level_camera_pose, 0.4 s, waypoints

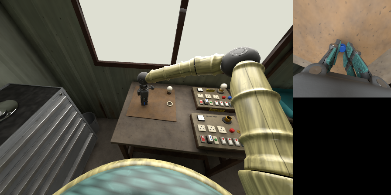R -20 652 601, -1 100 0, 18 0 -98, 19. Base. Camera 692, 0 71 71, 100 0 0
R495663400499600500518500402019 B500500500

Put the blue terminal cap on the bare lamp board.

R495659400499600500519500402016
